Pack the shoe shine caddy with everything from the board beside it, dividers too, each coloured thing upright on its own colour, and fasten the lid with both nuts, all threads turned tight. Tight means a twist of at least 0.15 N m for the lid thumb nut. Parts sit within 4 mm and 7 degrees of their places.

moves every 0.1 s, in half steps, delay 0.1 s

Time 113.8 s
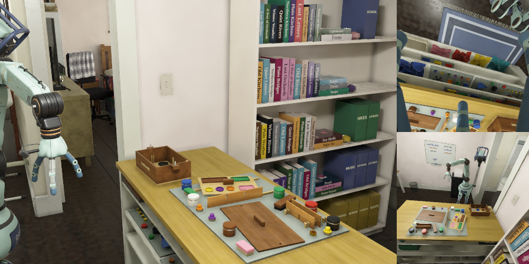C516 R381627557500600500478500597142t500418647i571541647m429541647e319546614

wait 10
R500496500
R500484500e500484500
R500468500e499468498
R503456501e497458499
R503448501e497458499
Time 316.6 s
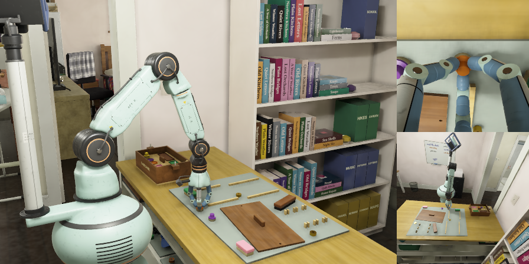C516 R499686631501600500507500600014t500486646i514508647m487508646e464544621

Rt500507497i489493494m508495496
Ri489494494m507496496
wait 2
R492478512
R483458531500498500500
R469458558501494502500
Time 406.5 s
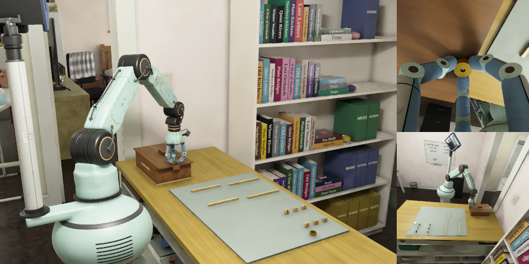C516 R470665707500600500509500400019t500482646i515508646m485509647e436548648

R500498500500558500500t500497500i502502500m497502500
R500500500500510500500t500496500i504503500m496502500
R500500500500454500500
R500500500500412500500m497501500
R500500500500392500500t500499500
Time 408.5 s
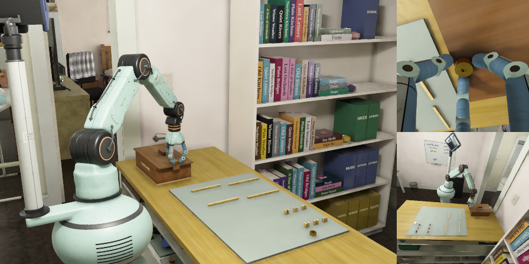C516 R470665706500600501500499600031t500477647i520511647m480512647e436548648

R500500500500392500500
R501500502499392498500
R500500500499390498500
R500500500500392500500
R500500500500390500500
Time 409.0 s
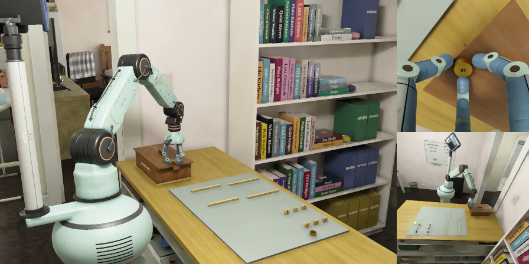C516 R470665707500600501420500561031t500477647i520511647m480512647e436548648

R500500500500392500500
R500500500500392500500
R500500500499390498500t500501499i499499499m502499499
R500500500499390498500t500504499i494497498m506496498
R500500500500400500500t500500501i499500500m501499500
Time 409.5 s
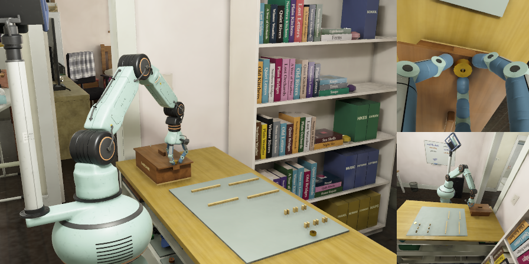C516 R470665707501600501407501464029t500477646i519511646m480511647e436548648

R500500500500436500500t500502500i496498499m504498499
R500500500500478500500t500500501i502501501m499501501
hold
hold
R500500500500504500500t500506500i496498500m504498500
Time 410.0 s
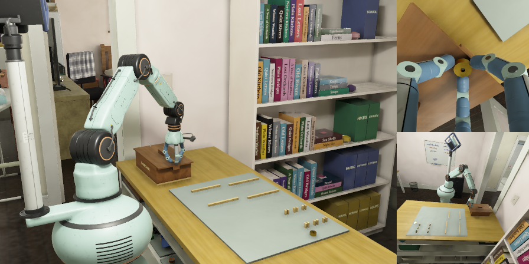C516 R470665707500600501427501431026t500479647i518510646m482510647e436548648

R500502500500516500500
R500502500500552500500t500506500m505497500
R500500500500588500500t500502499i499499499m502498499
R499500498500606500500t500505497i495497497m506496496
R499502498500608500500t500509495i490494495m510493494
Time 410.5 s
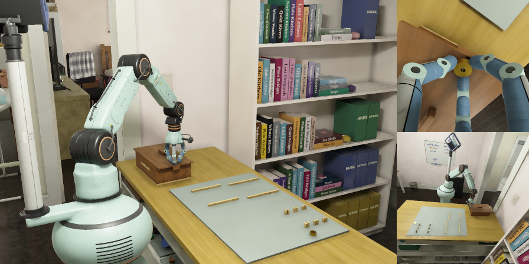C516 R470665707500600501404501472021t500482648i516509647m484510648e436548648

R500502500500608500500t500510495i489494494m512493493
R500500500500608500500i490494495
R500500500500608500500m511493494
R500500500501610502500
R500498500501610502500
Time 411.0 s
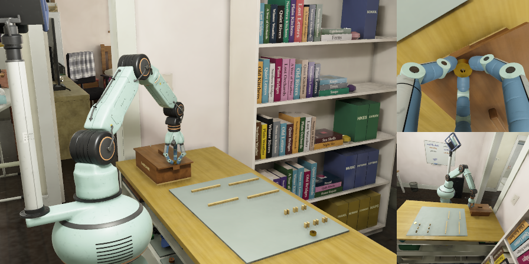C516 R470665707501600500425500567019t500483646i515509646m485509646e436548648

R500498500500610500500
R500500500500608500500
R500500500500608500500
R500498500500610500500
R500498500500608500500
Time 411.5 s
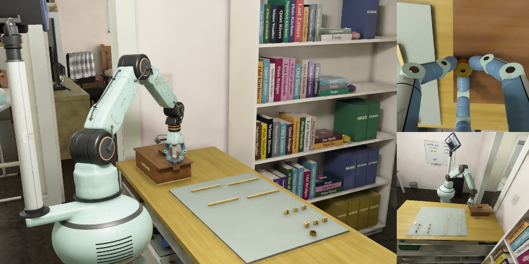C516 R470665707500600500518500598019t500483646i515509646m485509646e436548648

R500500500500608500500
R500500500500608500500
R500498500500608500500
R500498500502610499500m510492495
R500498500502608499500
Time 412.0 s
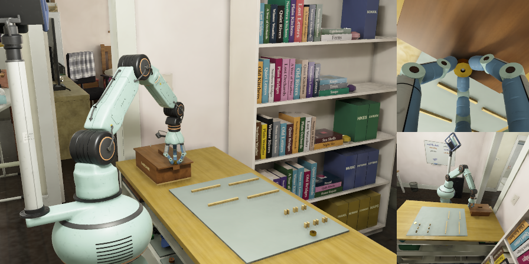C516 R470665707500600500593500536019t500483646i515509646m485509646e436548648

R500498500500608500500
R500500500500610500500
R500500500500608500500
R500498500500608500500
R500498500500608500500
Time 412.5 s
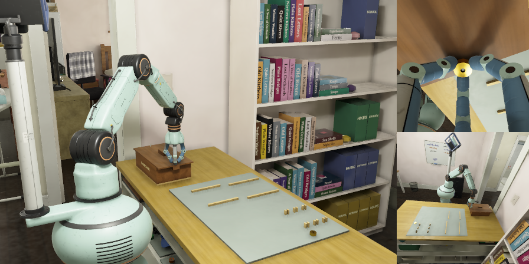C516 R470665707500600500580500440019t500483646i515509646m485509647e436548648

R500498500500610500500
R499498498502608499500t500507497i492496496m508494496
R499498498502610499500t500502499i497499499m503498499
R500498500500604500500t500499500i501501500m499501500
R500500500500560500500t500497500i503502500m497502500
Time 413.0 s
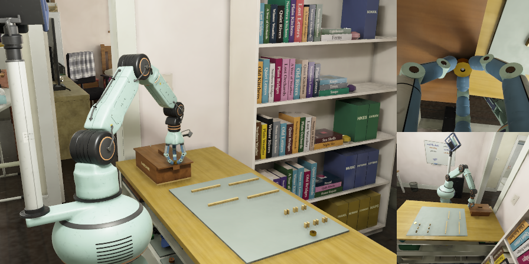C516 R470665707500600501490501401020t500482647i516509646m484509647e436548648

R500500500500508500500t500496500i504502500m496502500
R500500500500454500500i503502500
R500500500500412500500t500497500
R500500500500394500500
R500500500500390500500
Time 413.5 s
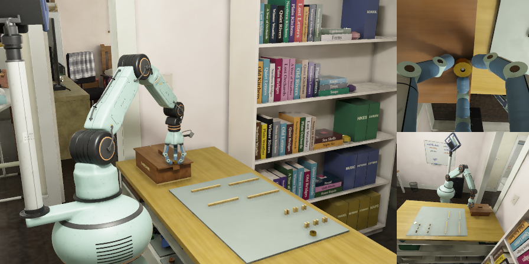C516 R470665707500600501518501402029t500477647i519511646m480511647e436548648

R500500500500392500500i501500500
R500500500500392500500
R500500500500392500500
R500500500500392500500
R500500500500392500500
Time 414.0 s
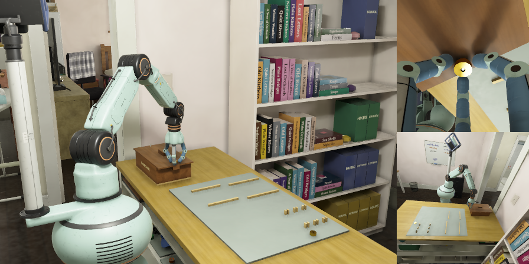C516 R470665707500600501596500473030t500477647i520511646m480512647e436548648

R500500500500390500500
R500500500500392500500
R500500500500392500500
R500500500500392500500
R500500500500390500500
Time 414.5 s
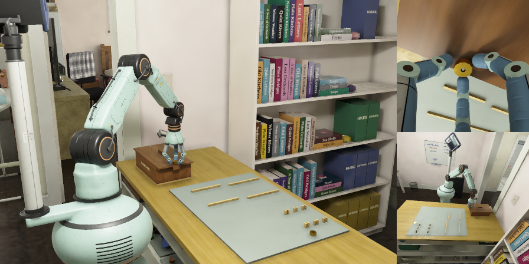C516 R470665707500600501580500561030t500477647i520511646m480512647e436548648

R500500500500392500500
R500500500500390500500
R500500500499392498500
R500500500499392498500
R500500500500390500500
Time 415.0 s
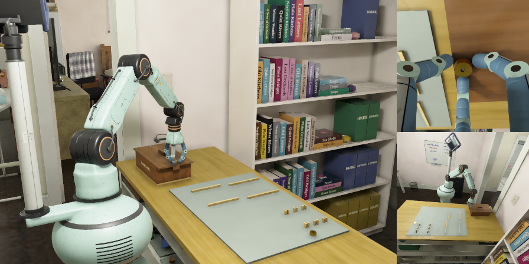C516 R470665707500600501490500599030t500477647i520511646m480512647e436548648

R500500500500392500500
R502500499500390500500
R500500500500390500500
R500500500500390500500
R500500500500390500500
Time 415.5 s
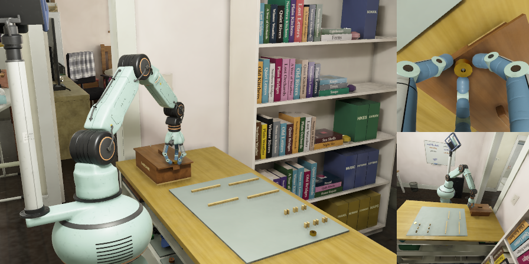C516 R470665707500600501410500543030t500477647i520511646m480512647e436548648

R500500500500392500500
R500500500500392500500t500501500i499500500m502499500
R500500500499392498500t500505498i495498498m506496497
R500500500499400498500t500501500i499500500m501499500
R500500500500436500500i499500500
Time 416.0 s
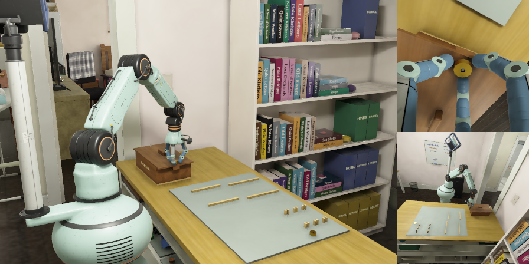C516 R470665707501600500421501439024t500480646i518510646m483509646e436548648

Rt500499501
R500500500500496500500
hold
hold
R500500500500504500500t500506500i497498501m505498500
